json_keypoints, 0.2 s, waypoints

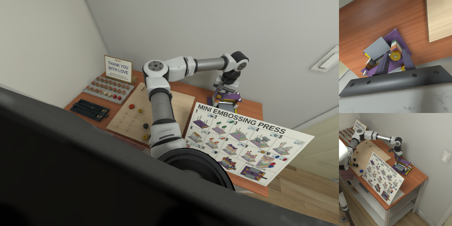R 778 -74 129, 1 0 -100, 12 99 0, 35. Base. Head 22 56. Camera 236 27 642, 52 21 -83, 37 -93 0
{"arm": {"points": [776.3, -73.3, 248.9, 774.6, -100.9, 128.9, 781.2, -46.2, 128.9]}, "base": [0.0, 0.0, 0.000], "head": [0.383, 0.978]}

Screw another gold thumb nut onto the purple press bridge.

{"arm": {"points": [775.6, -71.5, 264.8, 773.6, -103.5, 144.9, 780.7, -39.8, 144.9]}}
